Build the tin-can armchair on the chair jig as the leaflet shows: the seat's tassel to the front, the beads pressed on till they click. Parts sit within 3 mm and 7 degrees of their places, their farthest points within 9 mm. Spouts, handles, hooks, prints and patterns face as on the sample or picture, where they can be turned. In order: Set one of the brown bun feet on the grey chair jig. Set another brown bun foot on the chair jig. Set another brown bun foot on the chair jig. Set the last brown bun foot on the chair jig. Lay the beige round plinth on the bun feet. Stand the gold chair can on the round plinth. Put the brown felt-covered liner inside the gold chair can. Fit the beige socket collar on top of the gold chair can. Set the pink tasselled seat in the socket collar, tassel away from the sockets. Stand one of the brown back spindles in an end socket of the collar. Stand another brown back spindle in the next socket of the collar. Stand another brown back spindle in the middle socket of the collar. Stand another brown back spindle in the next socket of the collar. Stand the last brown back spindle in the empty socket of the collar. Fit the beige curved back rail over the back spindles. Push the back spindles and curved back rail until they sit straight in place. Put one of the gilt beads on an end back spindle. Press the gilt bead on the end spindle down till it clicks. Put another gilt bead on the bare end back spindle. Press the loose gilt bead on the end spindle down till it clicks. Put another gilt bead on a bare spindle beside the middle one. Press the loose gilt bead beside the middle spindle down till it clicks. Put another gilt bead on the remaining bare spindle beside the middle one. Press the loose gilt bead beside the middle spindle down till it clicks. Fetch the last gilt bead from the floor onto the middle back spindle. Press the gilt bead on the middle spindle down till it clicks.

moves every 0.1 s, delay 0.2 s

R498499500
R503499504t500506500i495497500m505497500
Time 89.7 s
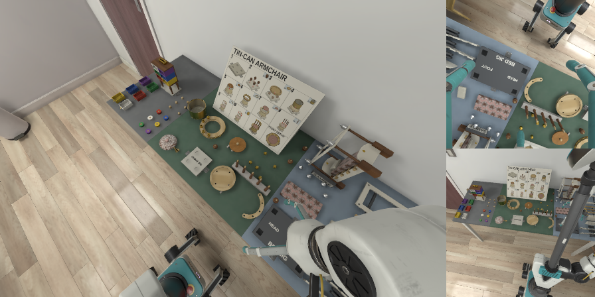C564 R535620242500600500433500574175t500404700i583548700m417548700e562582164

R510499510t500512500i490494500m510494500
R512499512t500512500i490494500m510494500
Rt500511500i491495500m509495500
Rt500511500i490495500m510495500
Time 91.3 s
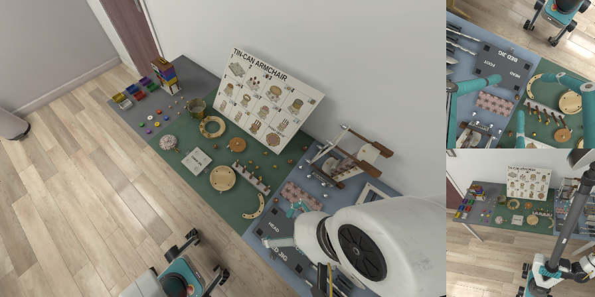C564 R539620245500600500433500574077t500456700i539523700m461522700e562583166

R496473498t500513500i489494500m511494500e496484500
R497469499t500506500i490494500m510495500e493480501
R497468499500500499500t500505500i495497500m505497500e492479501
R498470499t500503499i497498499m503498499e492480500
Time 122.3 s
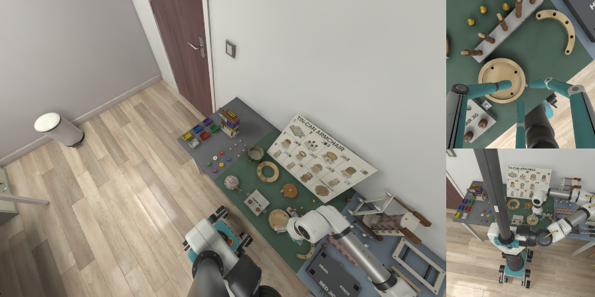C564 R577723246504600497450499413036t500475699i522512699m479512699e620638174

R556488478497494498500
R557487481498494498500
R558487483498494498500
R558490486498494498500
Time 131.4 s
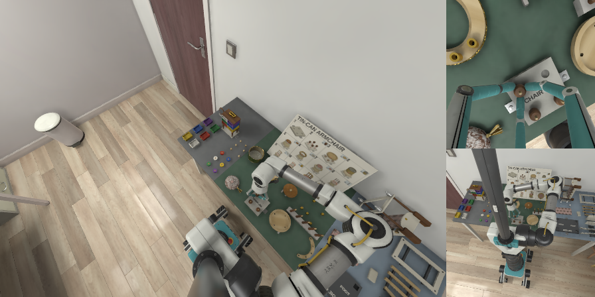C564 R547739292509599490469493405019t500483699i513507699m487507699e607641246

Rt500498500i502501500m498501500
Rt500495500i505503500m496503500
Rt500497500i505503500m495503500
hold
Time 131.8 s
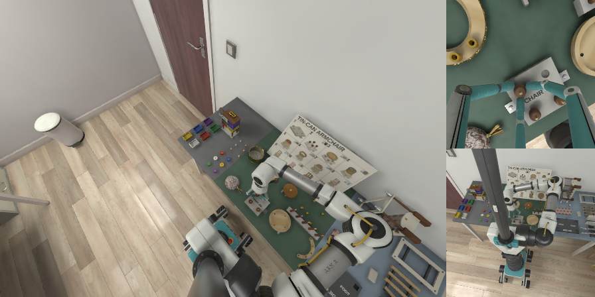C564 R547739292509599490469493405024t500480699i515509699m484509699e607641246

Rt500499501m498501501
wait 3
R499492500m499500500
R502483500500501499500
R514475501501507499500
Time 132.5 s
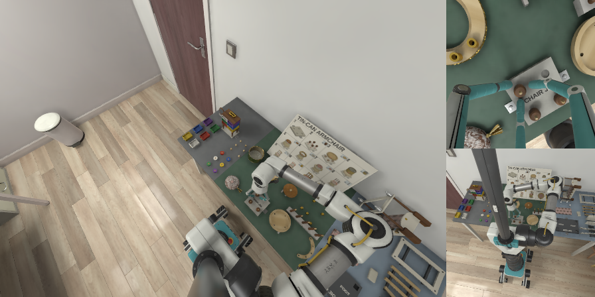C564 R547739292509599490469493405033t500476700i520511699m480512700e607641246

R530474502502515499500
R547478503503526498500
R558485503504535498500
R564490502505541497500e520495456
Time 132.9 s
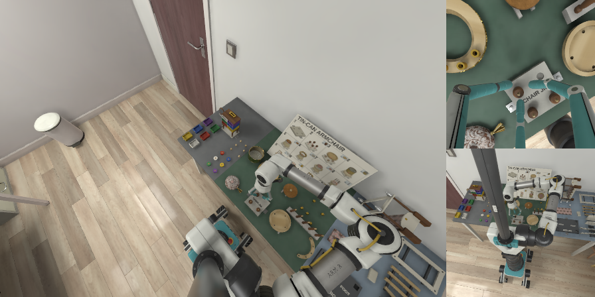C564 R552732292509599490462494408034t500476700i520511699m479512700e609638242

R566492500505543497500e518494455
R565492497505543497500
R565492495504543497500
R565492492504543498500
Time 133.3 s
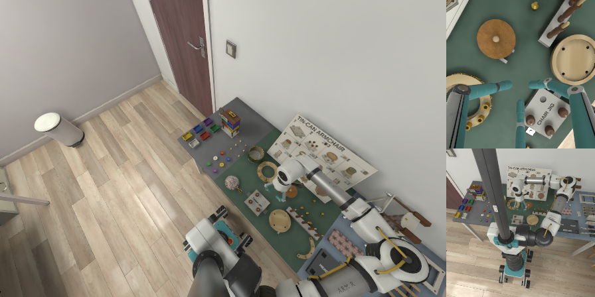C564 R573728293507599492425500434034t500476700i520511699m479512700e616635227

R565493490504543498500
R564492487504543498500
R563492485503543498500
R563492482503544498500
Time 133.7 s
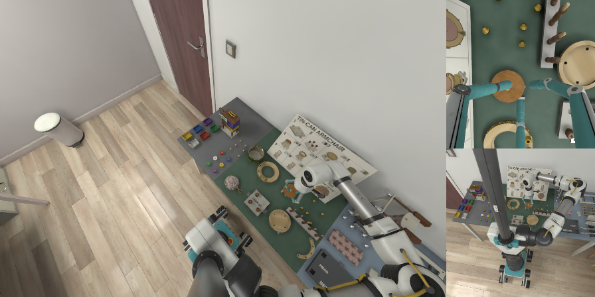C564 R596725290505600493402504481034t500476700i520511699m479512700e620635212

R562492480503544498500e503500470
R561492478503543498500
R560492476503543498500
R559494473503543499500
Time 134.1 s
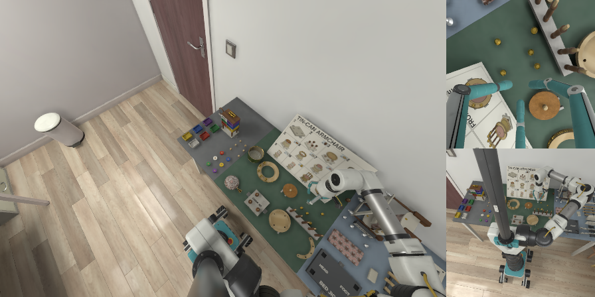C564 R619723285504600495406505534034t500476700i520511699m479512700e621636201

R558497472503542499500
R549507475502534499500
R537518480501524499500
R522523488500513499500
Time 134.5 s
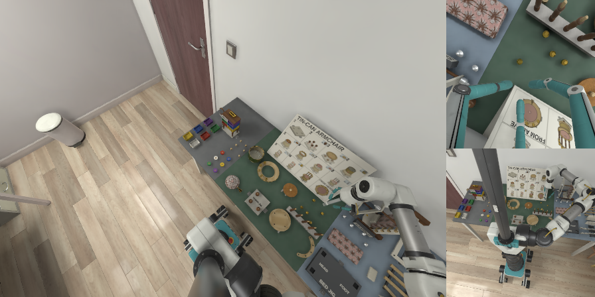C564 R641723277502600497436504577034t500476700i520511699m479512700e623638192

R510520494
R502511498
R499504500
hold
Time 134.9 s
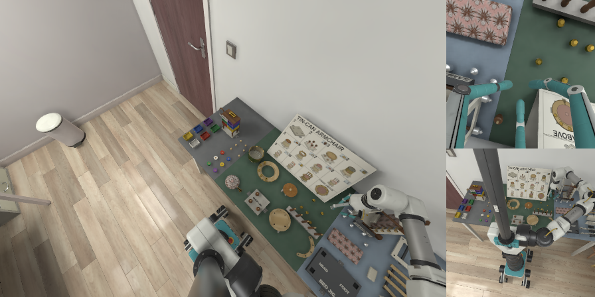C564 R651730271502600497454504589034t500476700i520511699m479512700e623642189

hold
hold
hold
hold
R498498500
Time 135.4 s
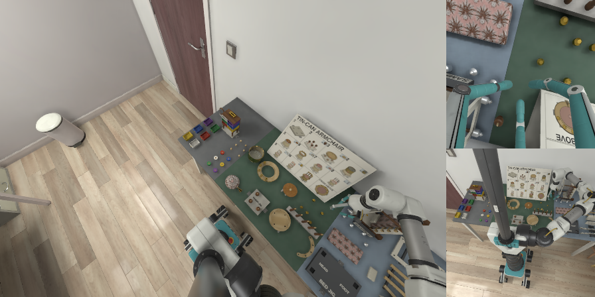C564 R651731271502600497454504589034t500476700i520511699m479512700e623643189

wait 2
R503498505500501499500
R508499512499502498500
R513500519499501498500
R517501522500498498500
R520501522501495499500
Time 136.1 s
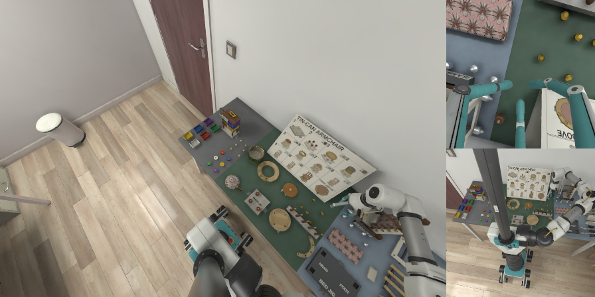C564 R653731274503600496455505589034t500476700i520511699m479512700e623643192

R521501520502493499500
R520501517502492500500
R519500515501492500500
R518500511501493500500
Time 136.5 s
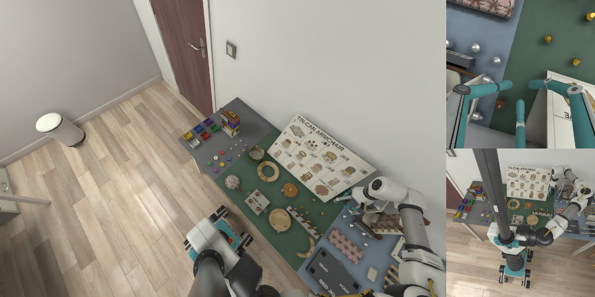C564 R660732281504600497450504587034t500476700i520511699m479512700e623644200

R516499509501495499500
R515499507500497499500
R514499505499499498500
R513500503498500498500
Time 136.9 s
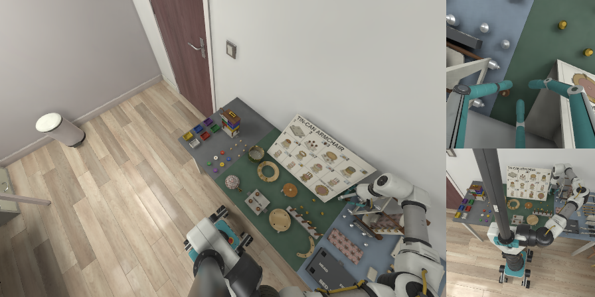C564 R668732285504600499443503582034t500476700i520511699m479512700e623647208

R512500502498502497500
R511499501497503497500
R509499501497504497500
R508498501497505497500
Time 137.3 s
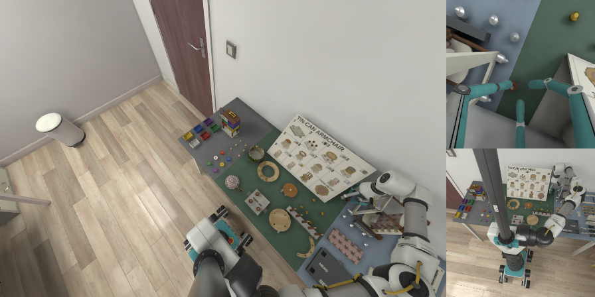C564 R672733286506600497444506583034t500476700i520511699m479512700e622647212

R506499500498505498500
hold
R501499499499501499500
R499498499
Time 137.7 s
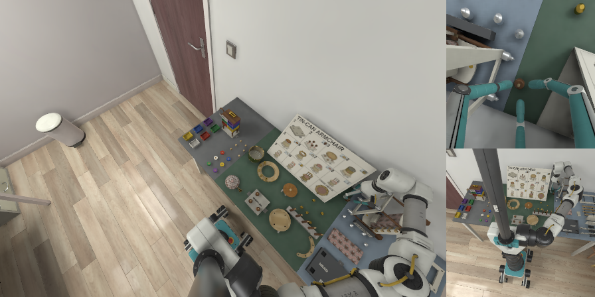C564 R676733286508599493449510585034t500476700i520511699m479512700e621648216

hold
hold
R499504499
R500510498
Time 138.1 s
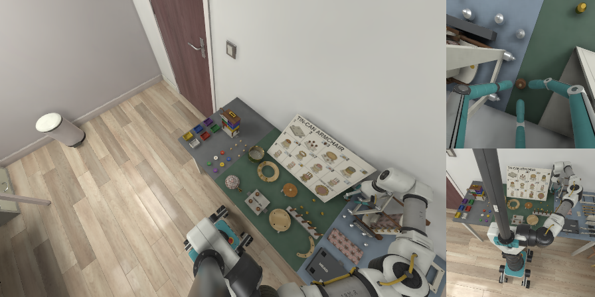C564 R676733286509599492449511585034t500476700i520511699m479512700e621648217

R501516498
R500518498
R499516499
R499511499
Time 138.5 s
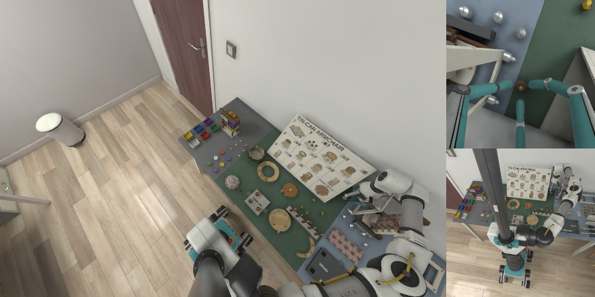C564 R677737285509599492449511585034t500476700i520511699m479512700e621649217

R499506500
R498502500
hold
Rt500503500i498499500m503499500
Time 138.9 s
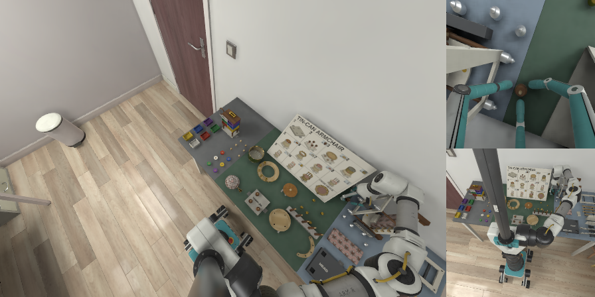C564 R677741285509599492449511585034t500476700i520511699m479512700e621652217

Rt500505500i496498500m505498500
Rt500505500
Rt500505500i496498501m505497500
Rt500505500i497498501m505497500
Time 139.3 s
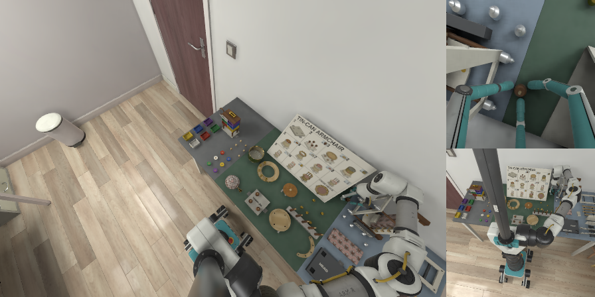C564 R677741285509599492449511585027t500480700i517510699m482510700e621652217

Ri496498500
Rt500504499i495497498m505497498
Rt500508497i490494496m510494496
Rt500510496i487493495m513492495
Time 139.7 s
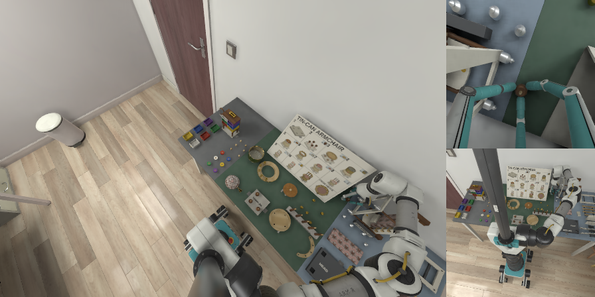C564 R677741285509599492449511585020t500484700i515509700m486508700e621652217

Rt500510496i487493495m513492495
hold
Ri487492495m514492494
hold
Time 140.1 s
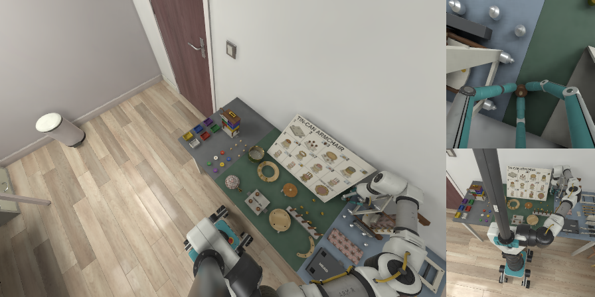C564 R677741285509599492449511585018t500486699i514508699m487508699e621652217

hold
R498492500
R497485501
R496478501
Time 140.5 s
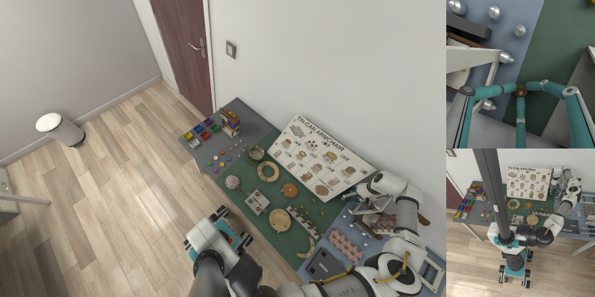C564 R677741285509599492449511585017t500486699i514508699m487508699e621652217

R495477501
R491481501502497501500
R486487500504495503500
R482493498504494504500
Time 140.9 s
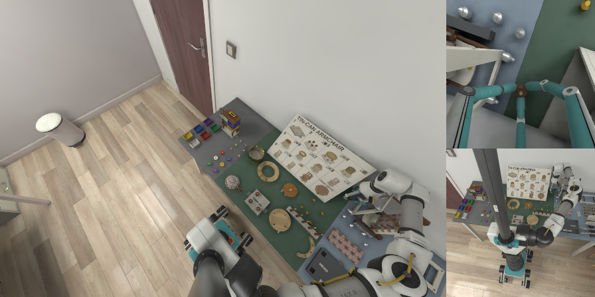C564 R676735286509599492449511585017t500486699i514508699m487508699e621649216

R480495497504495503500
R479496496503498502500
R478497494502501502500
R476497490500504502500e501494483
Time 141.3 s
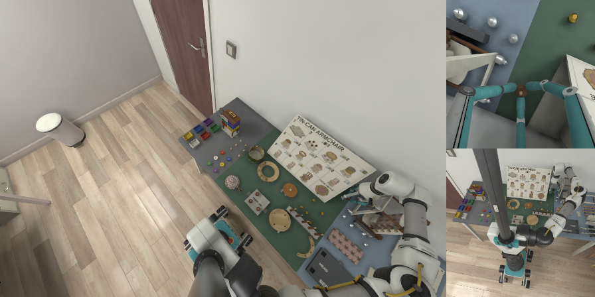C564 R670733286506600498443505582017t500486699i514508699m487508699e622647210

R474497486499506501500
R472495481499507501500
R470494476499506502500
R466491471500504503500
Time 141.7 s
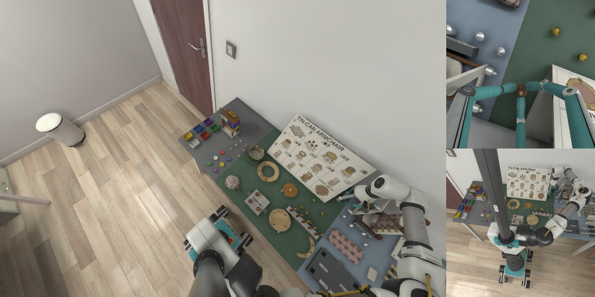C564 R662732282504600498447504585017t500486699i514508699m487508699e623645203

R461488468
R455484468501500502500i486494495
R451482472501497502500
R445484484501492502500
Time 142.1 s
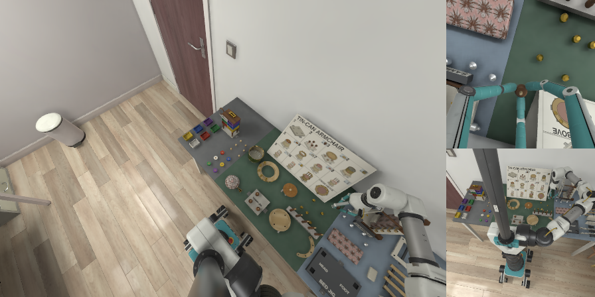C564 R650729272502600498451503587017t500486699i514508699m487508699e623642191

R442486498501486502500
R440489514501477501500e499492503
R442491525502469500500
R443493533502464499500
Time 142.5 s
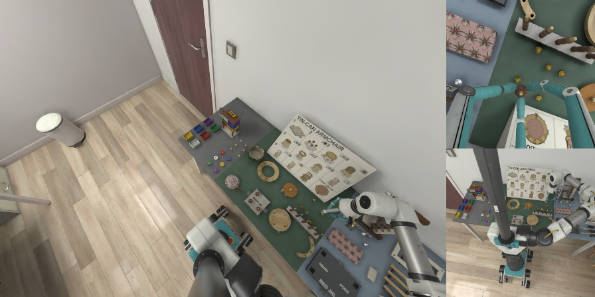C564 R629724269501600501438500579017t500486698i513509699m487508699e622640181

R444496537501462498500
R444497537501462498500
R442498533501462498500e499494539
R439499525502462498500
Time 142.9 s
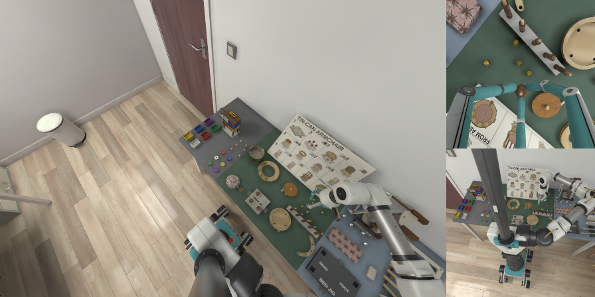C564 R613723280502600503413501549017t500486698i513509699m487508699e623639189

R437500518502462497500
R435503509502462497500
R434505500501462497500
R435508492501462496500
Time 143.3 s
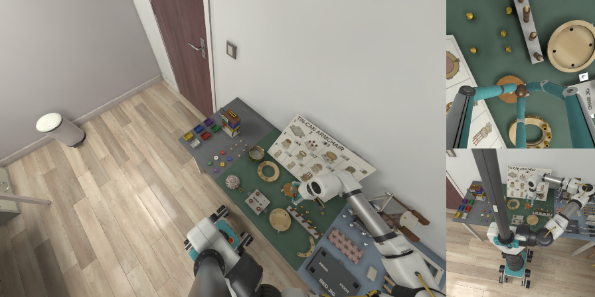C564 R592723288504600506400503505017t500486698i513509699m487508699e622636202

R436509487501463496500e494496525
R441511485500465496500t500508498i487492495e494498526
R449512486500469497500e493501526
R464513490500476497500
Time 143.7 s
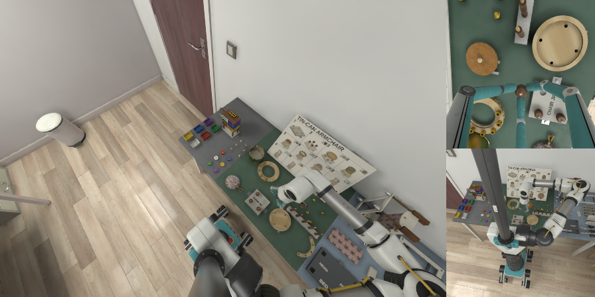C564 R569726286506599509409509460017t500486698i513509699m487508699e621635212

R479513493500484498500
R490508497
R496504499500497500500
hold
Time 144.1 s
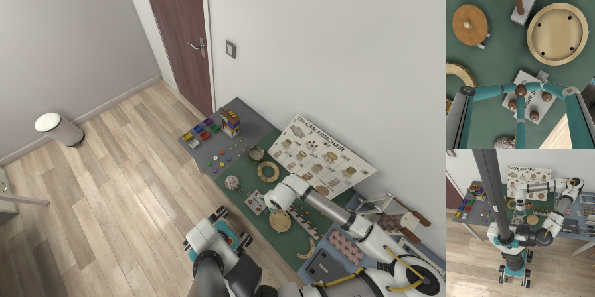C564 R557729282507599510423512437018t500485699i514508699m487508699e618634219

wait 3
R498499500
R498502500
R498508500
R499513500
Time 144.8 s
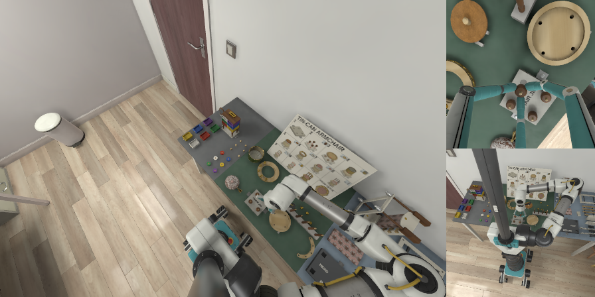C564 R557730282506599510424511436018t500485699i514508699m487508699e618634220

R499515500
R499513500
R499510500
R498507500
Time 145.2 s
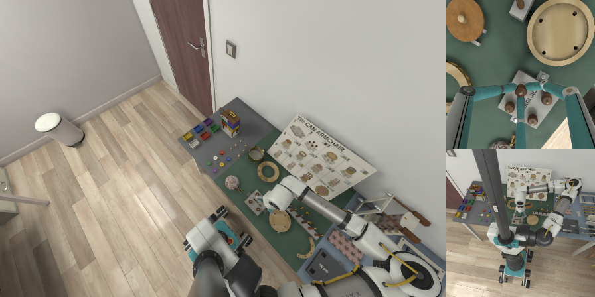C564 R557734282506599510424511436018t500485699i514508699m487508699e618637221

R498505500
R498503500
R499503500i486494495
R499502500
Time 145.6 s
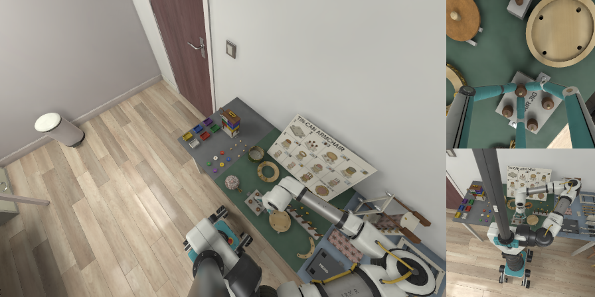C564 R556737282506599510424511436018t500485699i514508699m487508699e618639222

hold
hold
hold
hold
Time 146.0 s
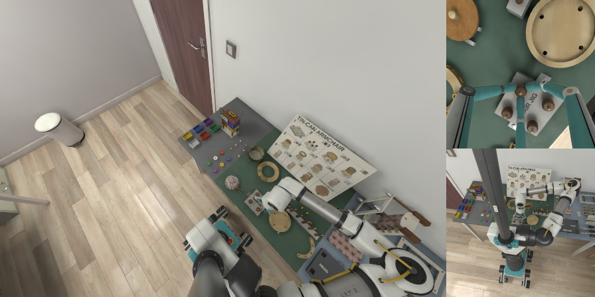C564 R557738282506599510424511436018t500485699i514508699m487508699e619640222

hold
R499500500
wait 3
R499500500
R498501500t500507498i490495496m510494496
Rt500502500i497498499m503498499
Rt500499500i501500500m500501500
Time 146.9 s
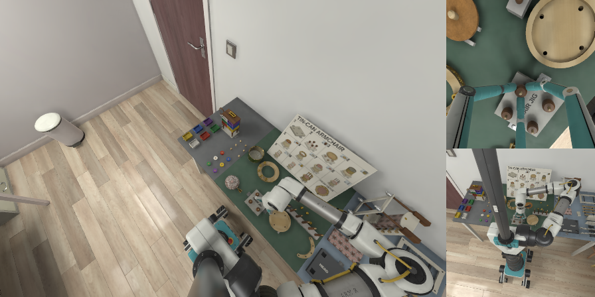C564 R557739282506599510424511436018t500485699i514508699m487508699e619640222

Rt500499500i501501500m499501500
Rt500498499i502501500m499501500
Rt500498500i502502500m498501500
R499499500t500494500i505503500m495503500
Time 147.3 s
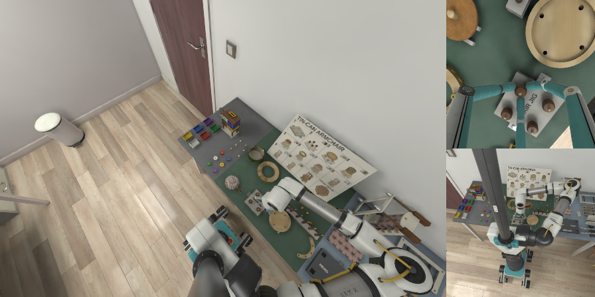C564 R557739282506599510424511436022t500483699i515509699m485509699e619640222

hold
Rt500496500
hold
Rt500499500m499500500
hold
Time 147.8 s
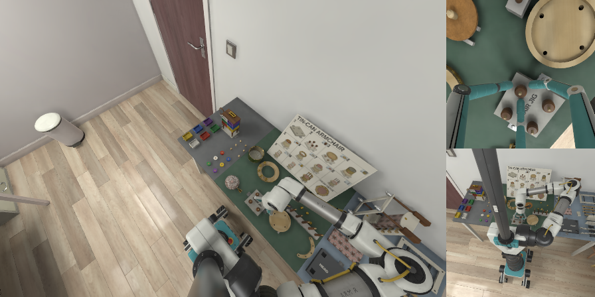C564 R557739282506599510424511436033t500477699i520512699m480512699e619640222

hold
R499492500
R499485499t500497500i503502500m497502500
R500481498499498500500t500491500i508504500m492505500e500489491
R502482495499496500500t500486500i512507500m488507500e501490487
R506486492498495500500t500483500i515508500m486509500e503493483
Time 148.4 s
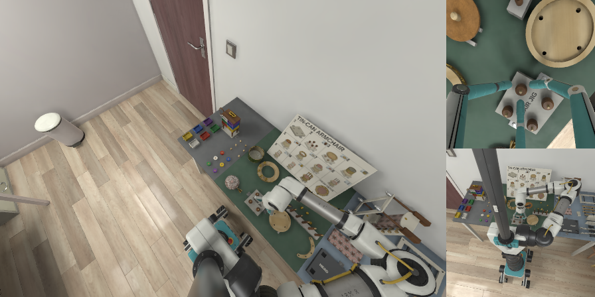C564 R557736281506599510424511436038t500475699i522513699m478512699e619639222

R509490488498495500500t500483500i515509500m485509500e506497477
R511493486498494501500t500483500i516509500m484509500e505499475
R511494485498494501500t500483500i516509500m484509500
R511495484498493500500t500483500i516509500m484509500
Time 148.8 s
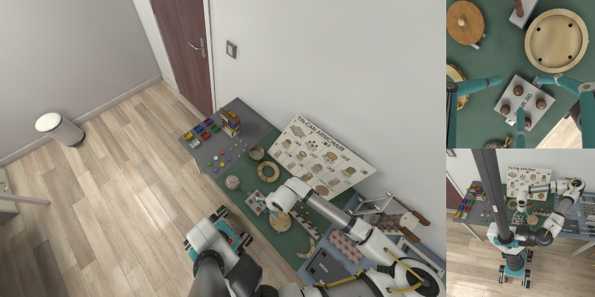C564 R560732279505599509428510431079t500454699i539523699m461523700e620637217

R512496484497493500500t500483500i515509500m485509500
R512497484497494500500t500487500i511507500m488507500
R512498484497494501500
R512498484498494501500
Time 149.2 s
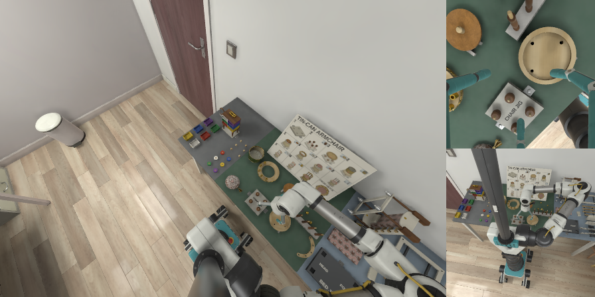C564 R564731273504600506434507425124t500431699i559534700m441534700e622636209

R512498484498493501500i501500500
R511499484498494500500
R510499485498494500500
R510500486498494501500
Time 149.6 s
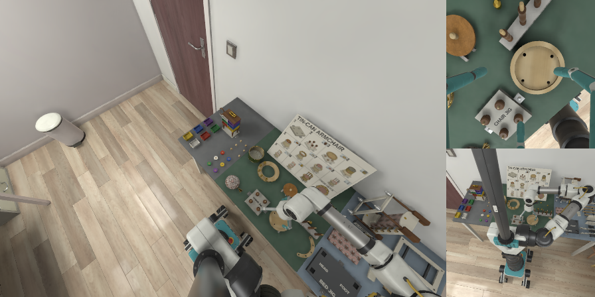C564 R569731267502600504440505420133t500427699i563537700m436537700e623638200

R509501488498495501500
R508502489498495501500
R507502490498496500500
R506502492499496500500
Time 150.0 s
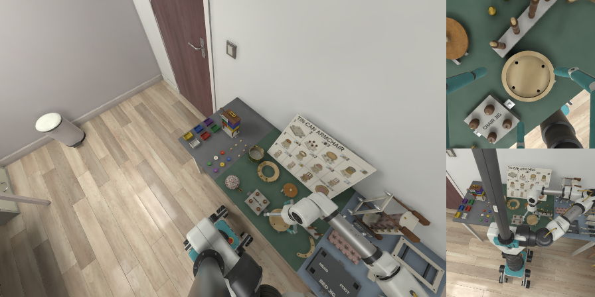C564 R572731263501600502445502416133t500427699i563536700m436537700e623639192

R504503494499497500500
R502504496e500500491
R501504498499498500500
R500502499
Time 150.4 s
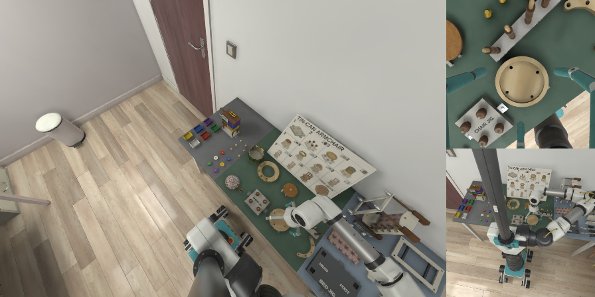C564 R575732260500600501449501414133t500427699i563536700m436537700e623641188

R499502499
hold
hold
R499499500
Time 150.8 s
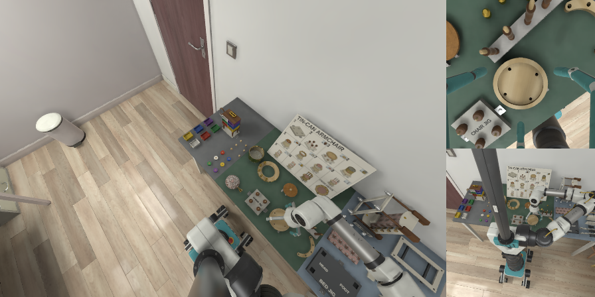C564 R575734259500600500451500413133t500427699i563536700m436537700e623641188

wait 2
R499504500
R498509500
R498515500
R499518501
